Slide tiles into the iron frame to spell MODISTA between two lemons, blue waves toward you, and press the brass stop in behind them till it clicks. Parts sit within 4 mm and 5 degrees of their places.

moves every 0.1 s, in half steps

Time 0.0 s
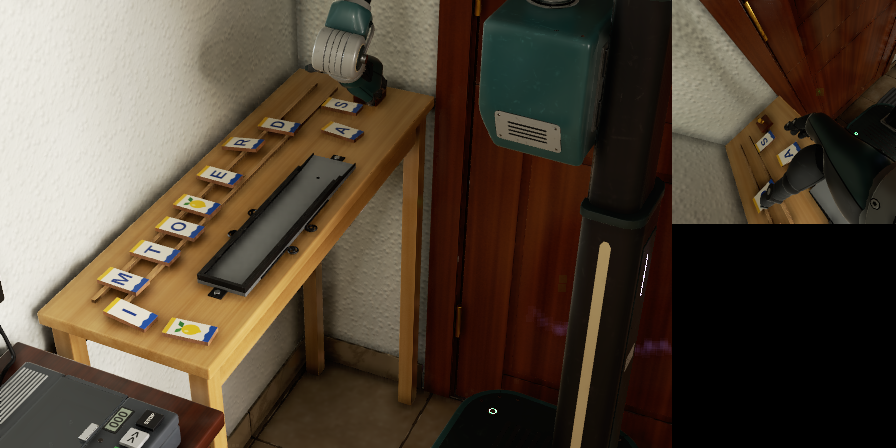C535 R498728697453553571588539529096t515488623i521606624m504606625r487607622l472604602e527644707

R502500498
R502496498
R502484498e500486500
R502470498e498472500
R502458498e498458500
R502448498e502452502
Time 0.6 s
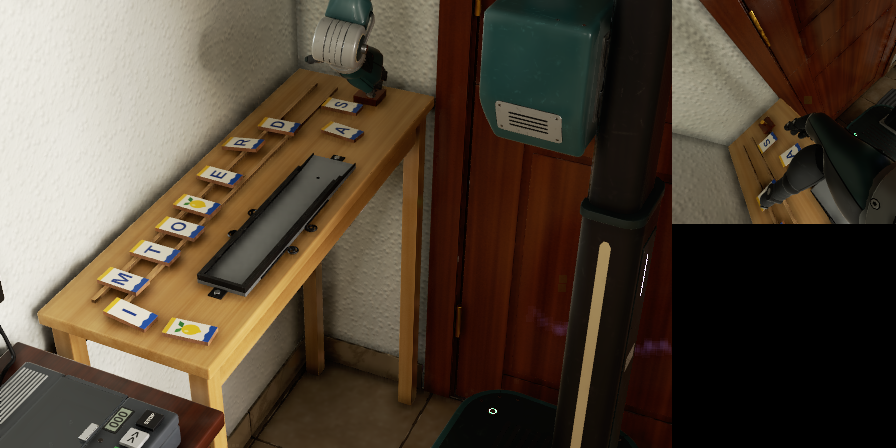C535 R498722697453553571588539529096t515488623i521606624m504606625r487607622l472604602e527638707

R500444498e504450501
R502450498e502454502
R502456498e500458500
R502458498e500460500
R500460498e498462500
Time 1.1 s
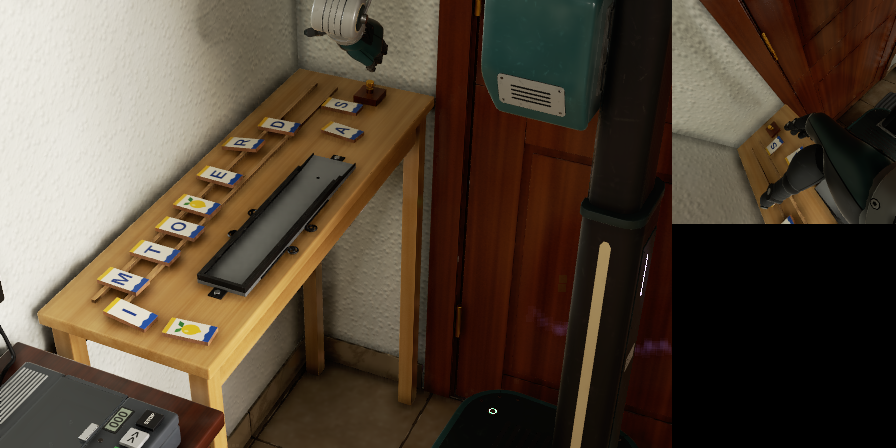C535 R498710697453553571588539529096t515488623i521606624m504606625r487607622l472604602e528626707

R500458498e498460500
R502456498e498458500
R502454498e500456500
R502456498e498458500
R502460498e496460501
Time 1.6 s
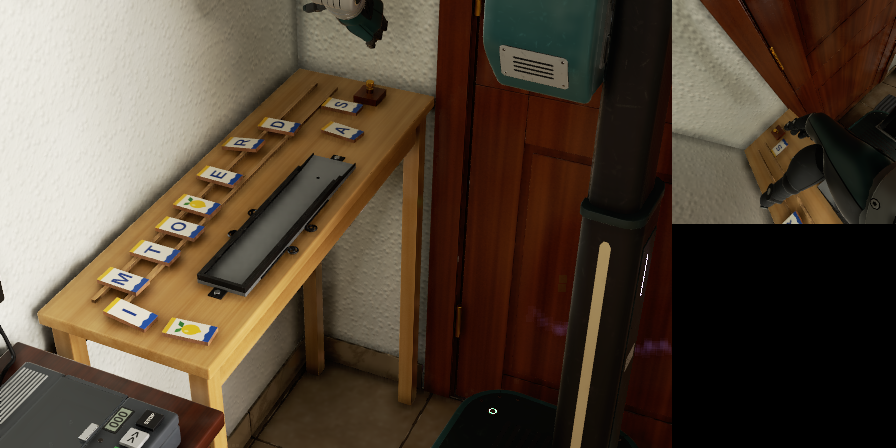C535 R498699697453553571588539529096t515488623i521606624m504606625r487607622l472604602e527615707

R502468498e494466499
R502482498e496480499
hold
hold
hold
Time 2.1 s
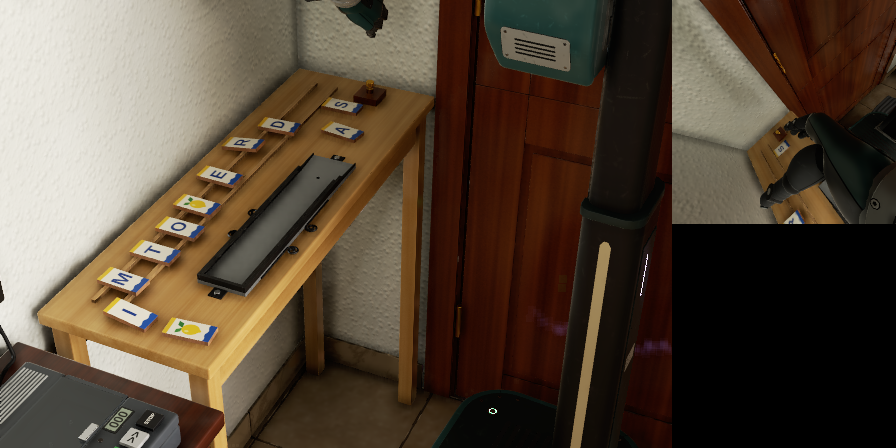C535 R498695697453553571588539529096t515488623i521606624m504606625r487607622l472604602e527610707

R501496496
hold
B500502500
B499507501
B497515502
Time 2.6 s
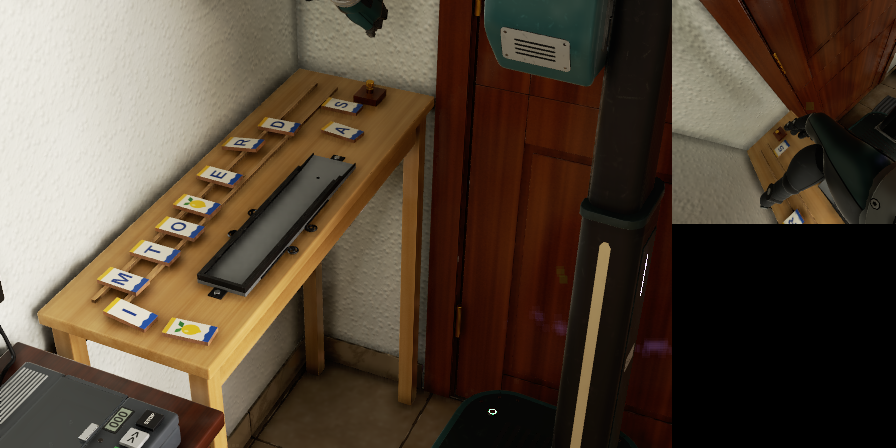C535 R498694697453553571588539529096t515488623i521606624m504606625r487607622l472604602e526610706

B495524504
B494533505
B493541506
B491547507
B490552508
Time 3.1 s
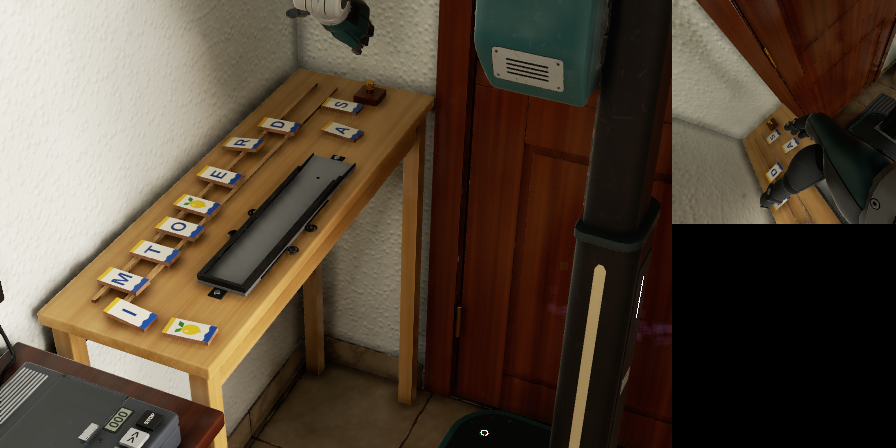C535 R491694680452553570587539530096t515488623i521606624m504606625r487607622l472604602e519610687

B489557509
B489561509
B488565509
B488567510
B487568510
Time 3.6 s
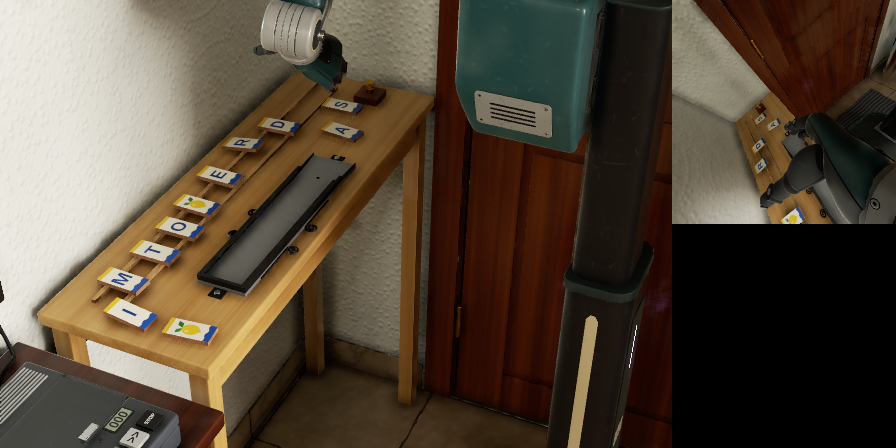C535 R479694643450553568586539533096t515488623i521606624m504606625r487607622l472604602e507610655

B488567510
B488565510
B488563510
B489560509
B490556508
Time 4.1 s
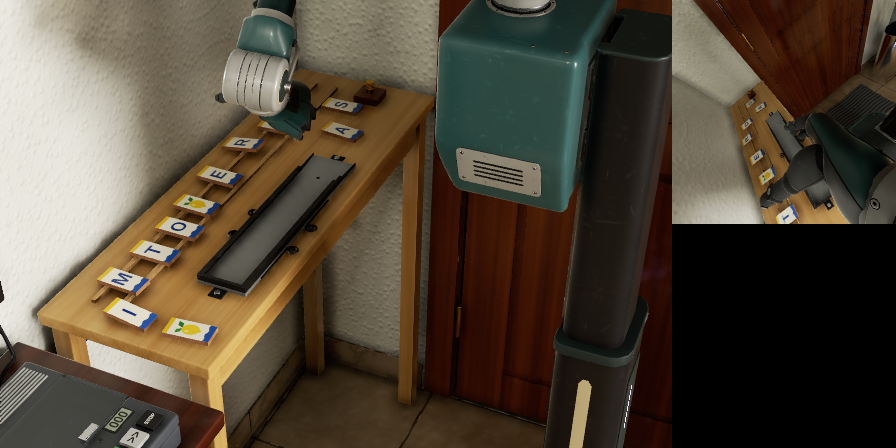C535 R467694607447553566585539536096t515488623i521606624m504606625r487607622l472604602e496610620

B491550508
B491544507
B493537505
B495530504
B496522503
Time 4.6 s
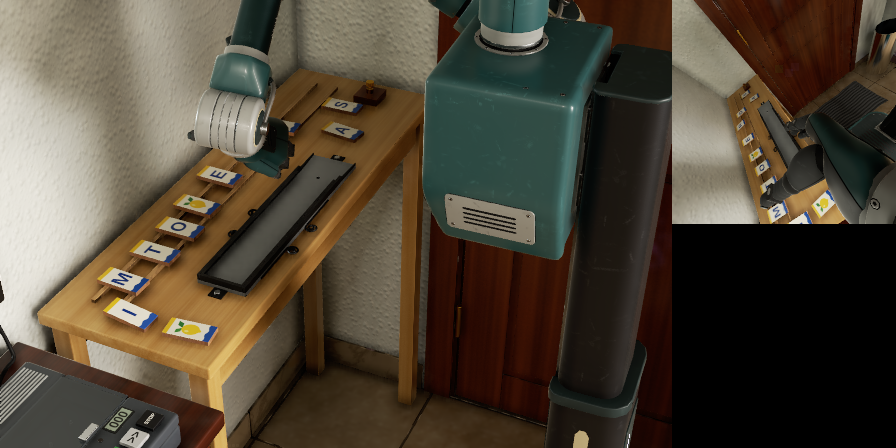C535 R461694583446553565584539538096t515488623i521606624m504606625r487607622l472604602e489610597

B497513502
R503500504
hold
hold
hold
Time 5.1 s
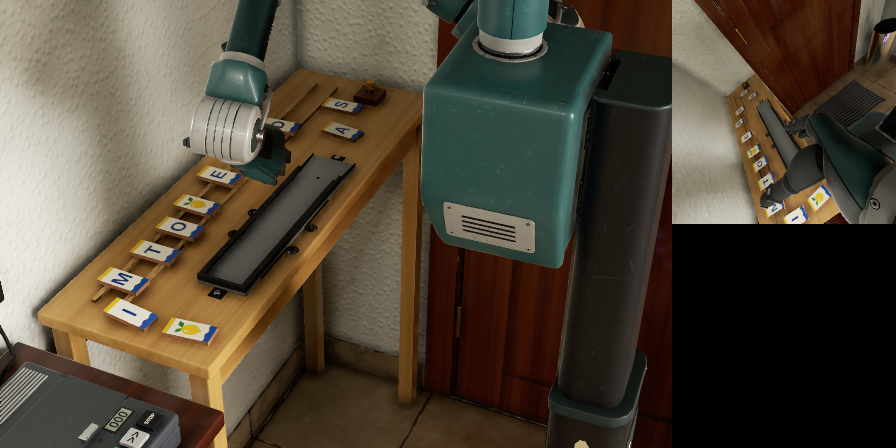C535 R460694581446553565584539538096t515488623i521606624m504606625r487607622l472604602e488610593

hold
hold
R502500498
R504504501496502501500
R507514503488506500500
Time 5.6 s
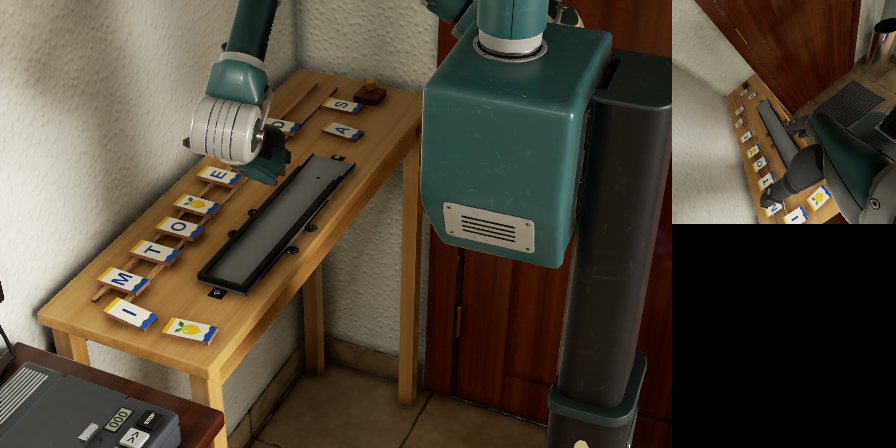C535 R460695580446554565584539538096t515488623i521606624m504606625r487607622l472604602e488610594

R511522504480512500500
R515530505473516499500e511512543
R522538506467522498500e517514554
R523544504459526500500e523520565
R526546499453532501500e530526578
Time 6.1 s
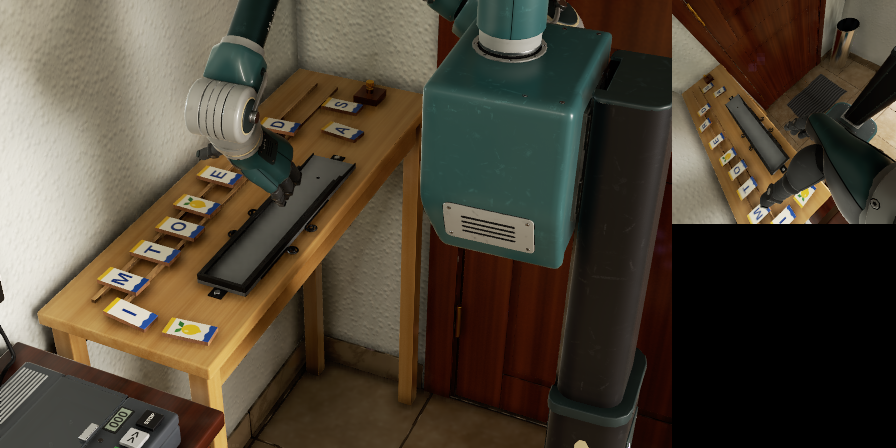C535 R464704582456570557588545513096t515488623i521606624m504606625r487607622l472604602e492613606

R526546495447536502500e537532584
R526546489444542505500e547538591
R522542486442546505500e555542593
R517534482440552508500e565546591
R511526482439556510500e574548587
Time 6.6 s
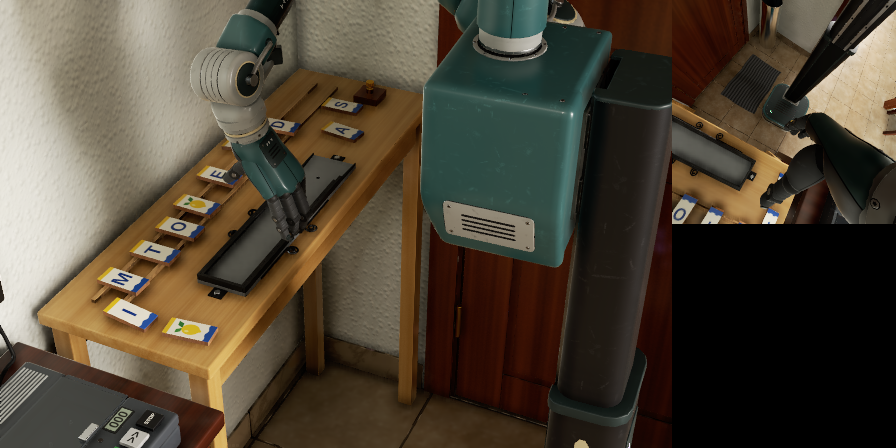C535 R470716579470590531580541456096t515488623i521606624m504606625r487607622l472604602e504623628

R503518483439560512500e587554587
R494510491441564512500e591556578
R488502500444566513500e600554570
R482496512448568514500
R480492522452568514500
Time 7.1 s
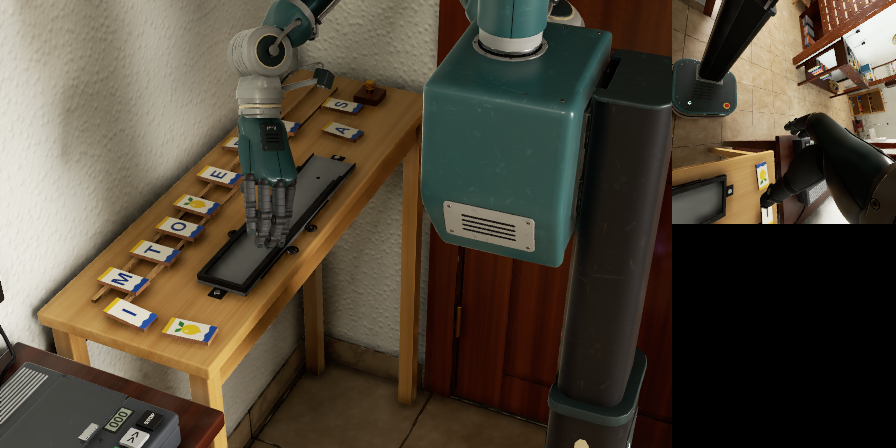C535 R468718577468595500535512407096t515488623i521606624m504606625r487607622l472604602e528636647

R477488537456568513500
R479488547462566514500
R482488554466562513500
R487488560472558512500
R492490561475552509500
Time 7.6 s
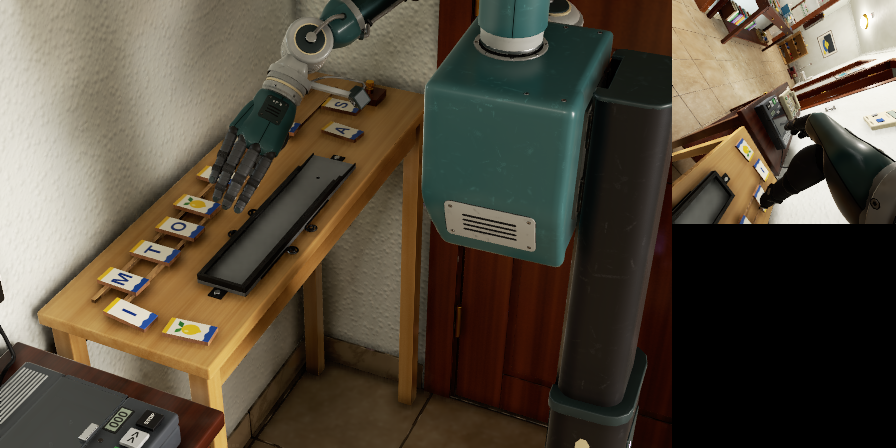C535 R463715590454589491479480404096t515488623i521606624m504606625r487607622l472604602e553646654

R497492558479546508500
R500494551485540507500
R502494542489532506500
R502496530493522504500
R502498518496514501500
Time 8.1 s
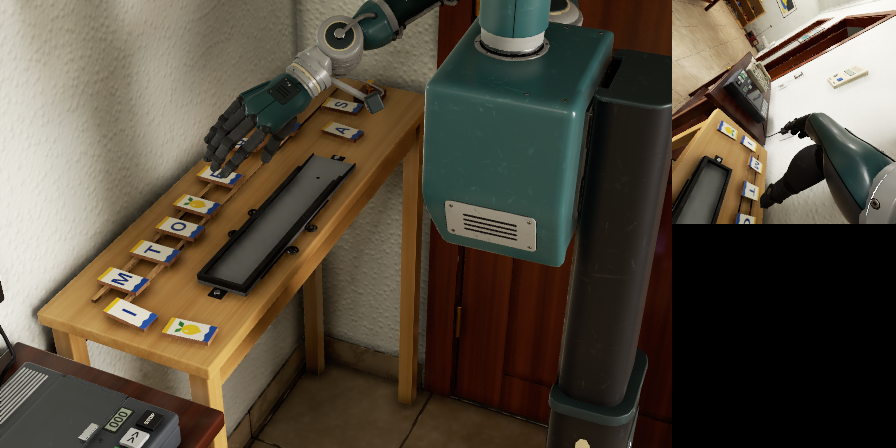C535 R462714603447585495451465420096t515488623i521606624m504606625r487607622l472604602e568650654

hold
hold
hold
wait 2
R503498495
R505498493
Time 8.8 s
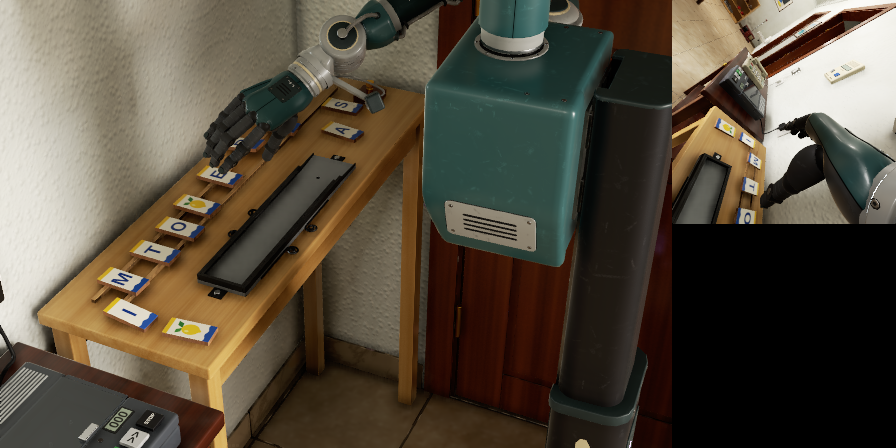C535 R462713604447585496449465421096t515488623i521606624m504606625r487607622l472604602e568650654

hold
hold
hold
hold
R497496495498500502500
R492494491496502503500
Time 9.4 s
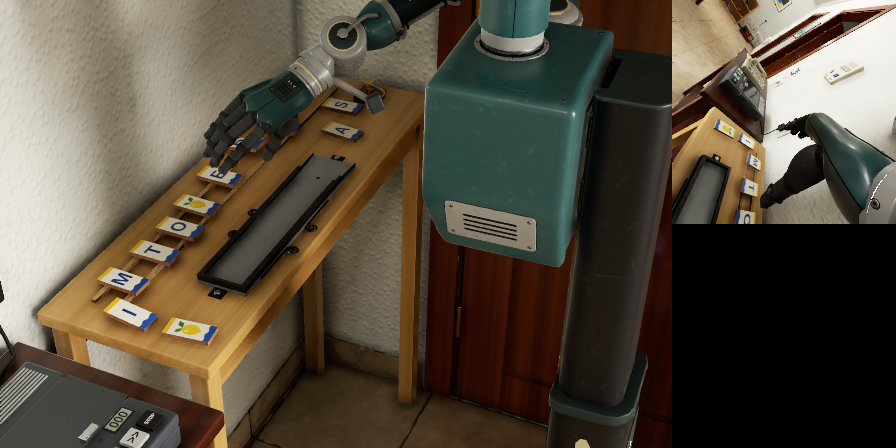C535 R462713604447584496450464422096t515488623i521606624m504606625r487607622l472604602e569650654

R486492489495506503500
R476488484491510504500
R469486478487512507500
R464482474485514507500
R458478472481518508500
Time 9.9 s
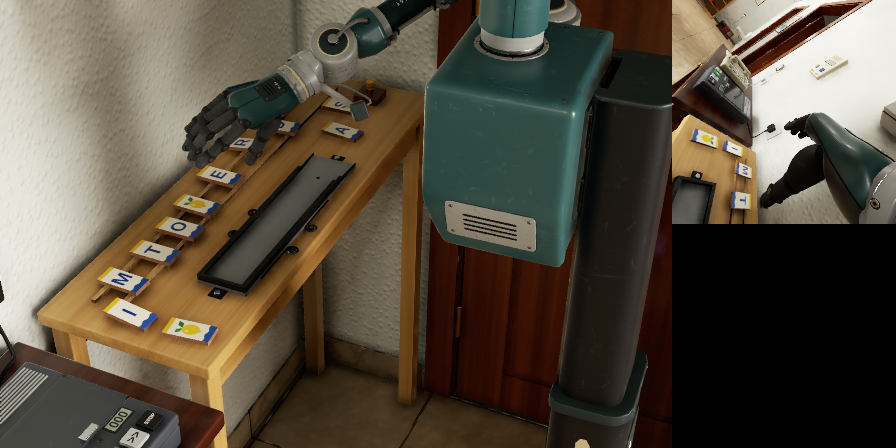C535 R454710600442581492444454431096t515488623i521606624m504606625r487607622l472604602e564651654

R453476469476520511500
R451476467470522512500
R449474469465526511500
R447470470461530510500
R450472473459532510500
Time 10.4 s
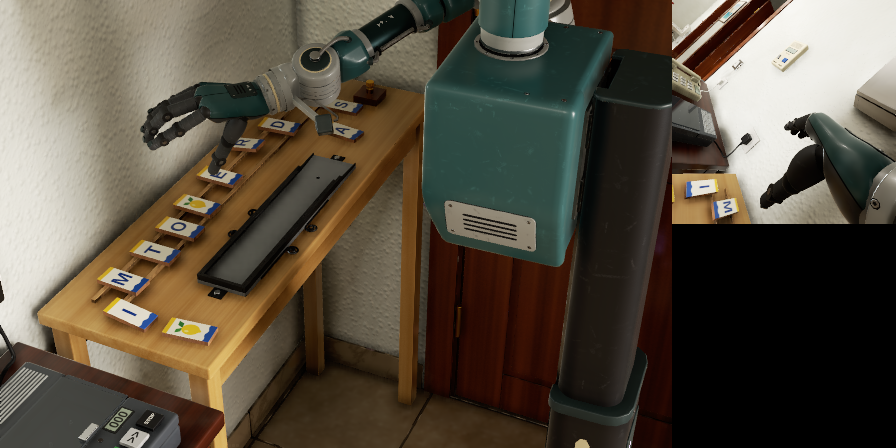C535 R441703593433572484436432463096t515488623i521606624m504606625r487607622l472604602e555661654

R453476481455536509500e471560487
R458480492451540508500e476570482
R464486503448542504500e483578477
R471496516445544503500e491582473
R479506527445548501500e496582468
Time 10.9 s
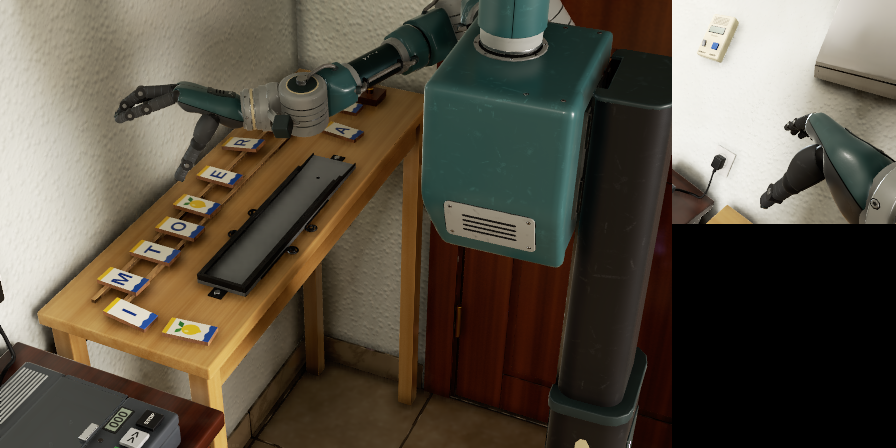C535 R430700594423560480436426521096t515488623i521606624m504606625r487607622l472604602e549679649

R489516539445550501500e503582465
R501526547447552498500e511580461
R511540553448554494500e518578458
R521548557451554491500e522572455
R532558559453552491500e528564456
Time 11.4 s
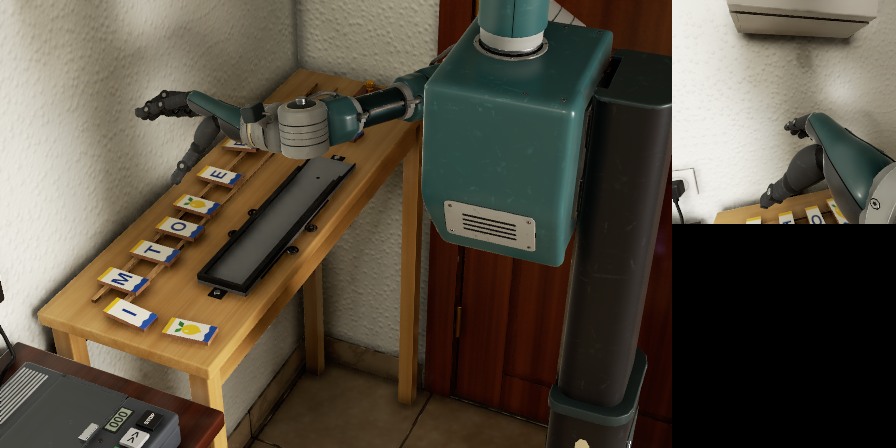C535 R432708607418556488454449573096t515488623i521606624m504606625r487607622l472604602e552699639

R542562557457550490500e530558457
R547564552463546489500e531552459
R549562543467542488500e529544462
R548556537473538489500e528536464
R545548532478534490500e524528469
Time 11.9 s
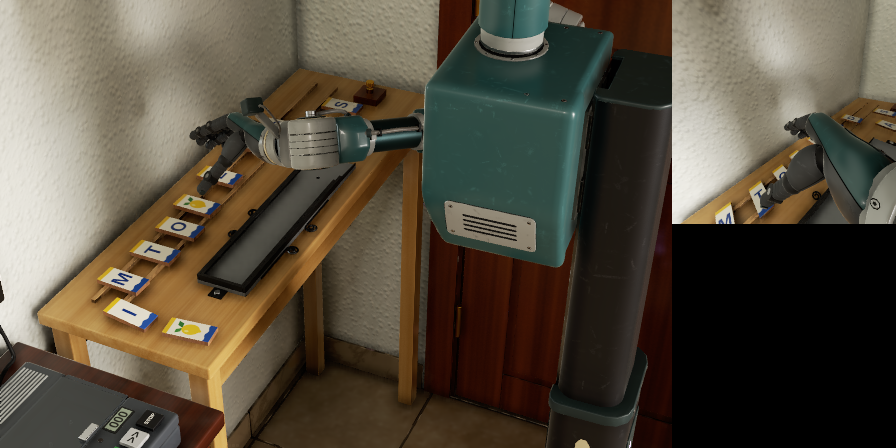C535 R444724621422562501486480597096t515488623i521606624m504606625r487607622l472604602e560712628

R539542523482526491500e520522476
R532532516486520493500e517516482
R522520510493514495500
R511508502
R504502497
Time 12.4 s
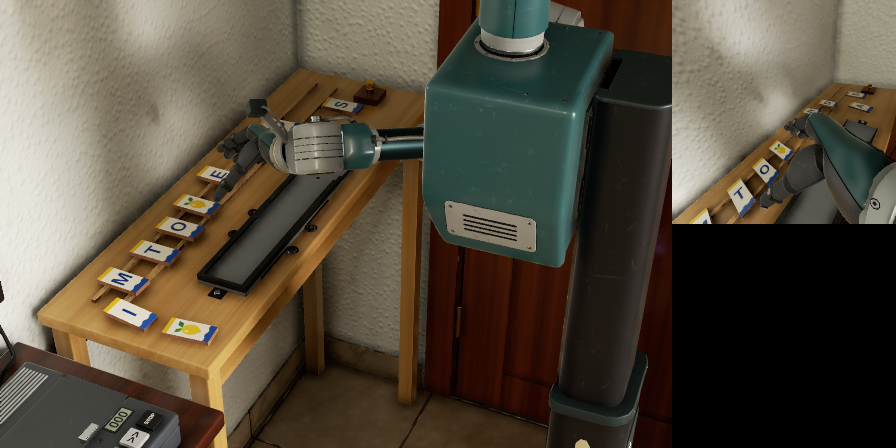C535 R451732625426566507501491600096t515488623i521606624m504606625r487607622l472604602e564715624

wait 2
Rm500499500
Ri498500500m500485500r500492501l500499501
Ri496500500m500453485r500462496l502480507
Ri495500500m501446465r502438471l505448498
Rm502461454r502449450l507439471
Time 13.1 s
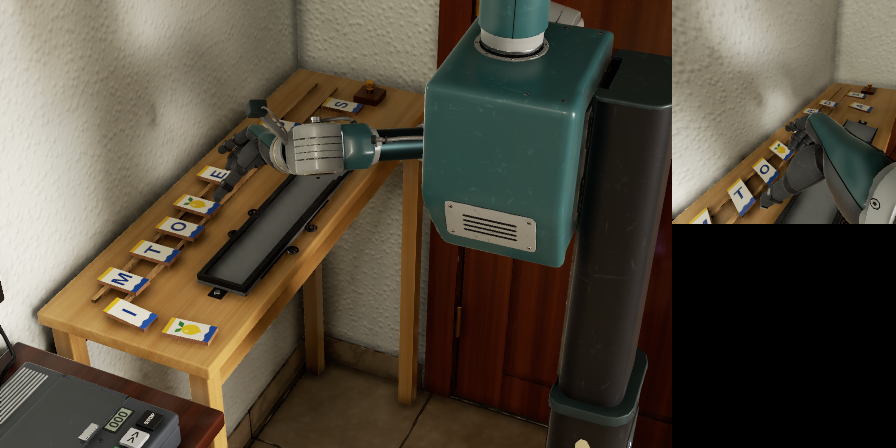C535 R451732625426566507501491600080t515488623i517606624m504559608r487563614l474577609e564715624

Ri498500500m502484466r503477453l505462452
Rl502489465
Rl500501484
Rm500500499r500500498
R495504507t500505501i500495501
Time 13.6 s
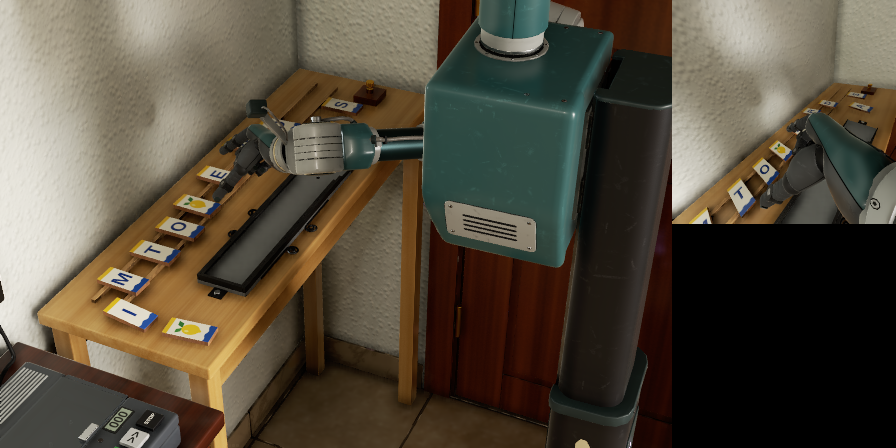C535 R451732625426566507501491600072t515488623i515606624m506543575r490540567l479539561e564715624

R485516525t500511502i500489502l500500499
R476526542497506496500t500512501i500488501
R469532549494518489500t500511499i500487494
R463534550491526485500t500510493i500489489
R463538552491528485500t500511487i501489483e431508483
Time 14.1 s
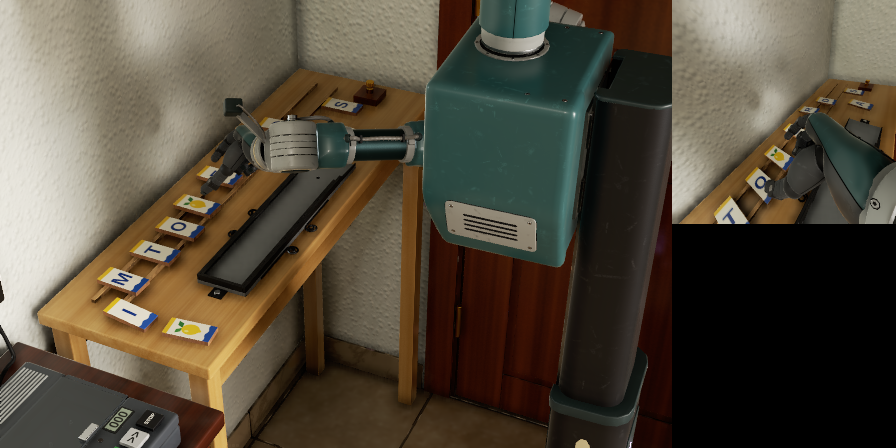C535 R445739636431571511511495599044t515505623i515585619m506543574r490540567l478539560e556717622

R467542549492528489500t500510484i500493490e436506484
R471546547495530495500t500504491i500496494e443508479
R477554537495530497500t500503496i500501500
R483558526495528495500t500505500i501495499m500500499r500500498l501500499
R488554513493524485500t500502498i500499499m500501500r500500499
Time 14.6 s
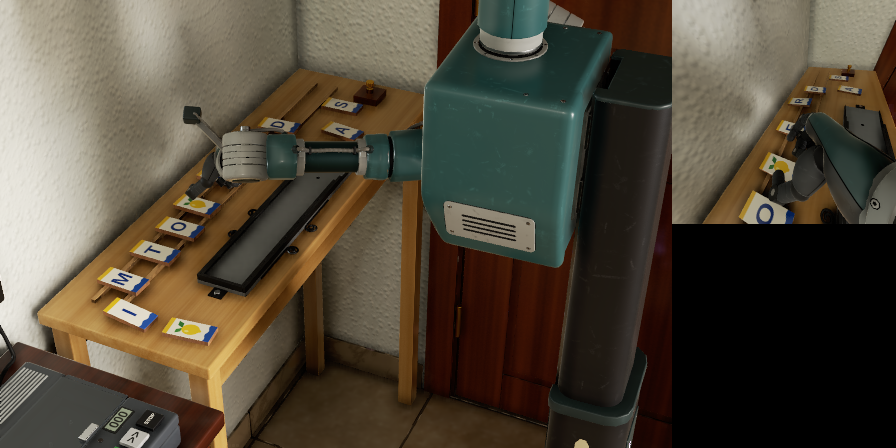C535 R438753648440576523536500593029t516516608i516577609m506543574r490540566l479539560e540719616

R493542505489518476500t500504499i500497499m500500499
R496524501489512478500t501500499i500501500m500500501r500500501
R500510498t500500499i500501500l500500501
R502502498t500499499
R502498498500500500500
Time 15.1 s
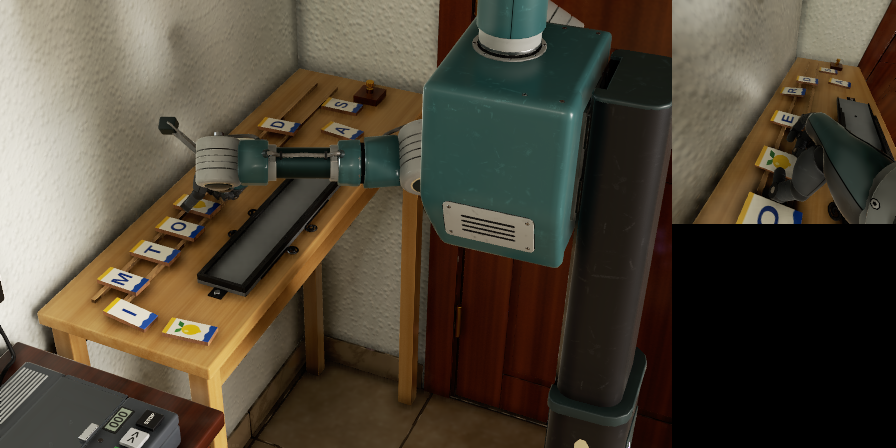C535 R437760649453585523544500590027t516518607i516576608m506544575r490540566l479539560e532719612

hold
hold
hold
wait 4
R495512497496500489500
R491524496490502482500
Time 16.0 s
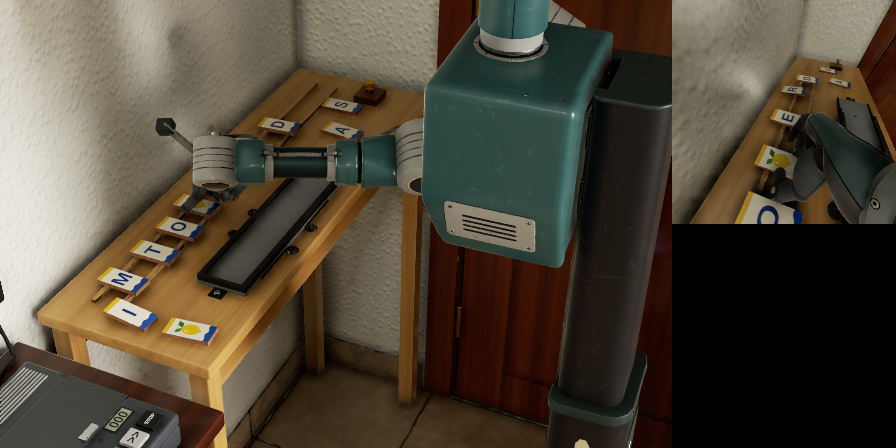C535 R437761648457588521544500590027t516518606i516576608m506544575r490540566l479539560e530718612

R491526496493502485500
R497518496496500493500
R504508497
hold
hold
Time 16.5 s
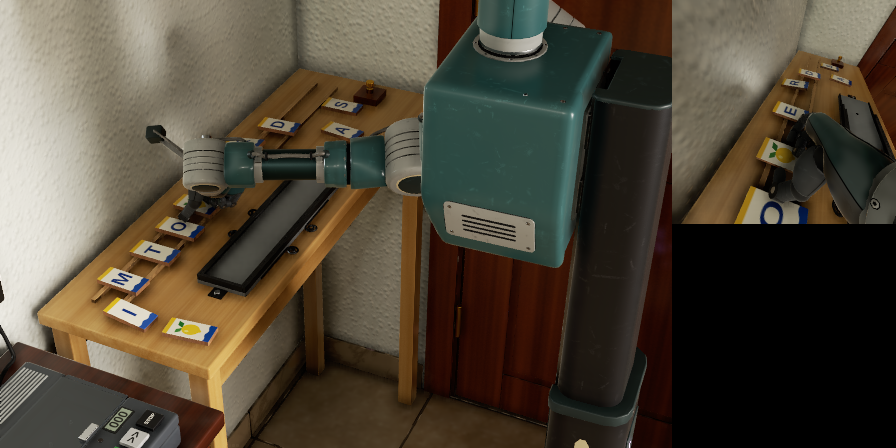C535 R436765648462590519544500590028t516518606i516576608m506544575r490540566l479539560e526718610

hold
Rt500502500i500497500
Rt501505500i501495500
Ri501495500
Ri500495500
Ri500495500
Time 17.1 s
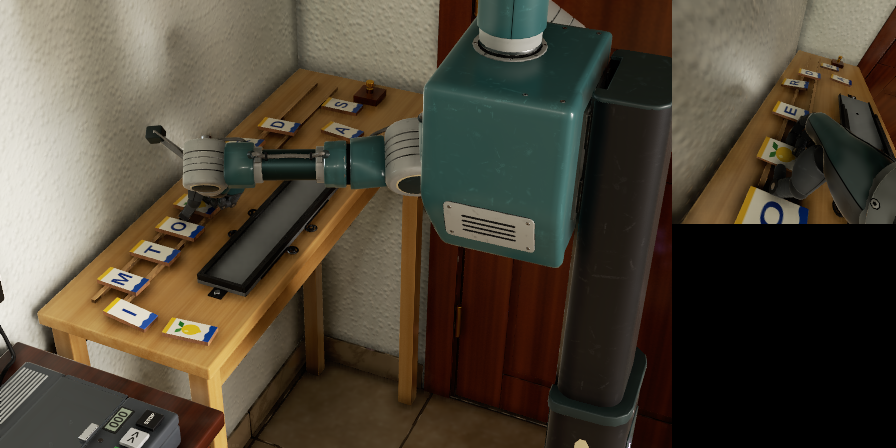C535 R436765648462590519544500590020t517522606i517570608m506544575r490540566l479539560e526718610

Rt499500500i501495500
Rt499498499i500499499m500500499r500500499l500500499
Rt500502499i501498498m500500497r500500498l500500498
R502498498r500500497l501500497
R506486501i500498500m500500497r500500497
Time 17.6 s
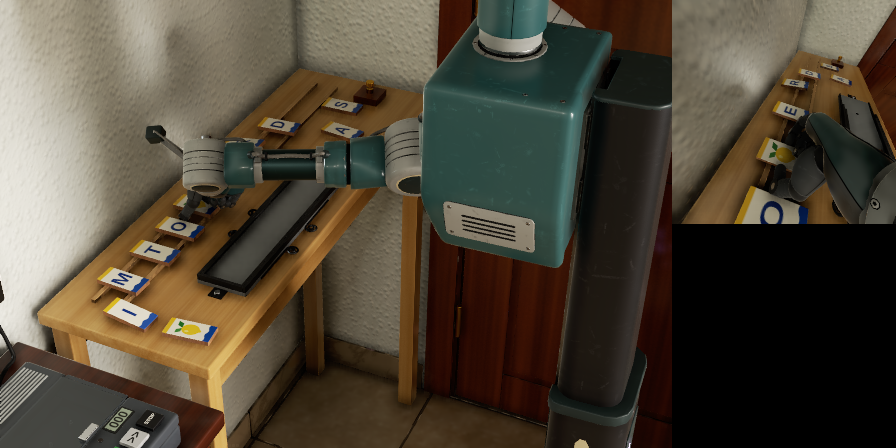C535 R436765648462590519544500590019t517522606i518569607m506544572r490540564l479539557e526718610

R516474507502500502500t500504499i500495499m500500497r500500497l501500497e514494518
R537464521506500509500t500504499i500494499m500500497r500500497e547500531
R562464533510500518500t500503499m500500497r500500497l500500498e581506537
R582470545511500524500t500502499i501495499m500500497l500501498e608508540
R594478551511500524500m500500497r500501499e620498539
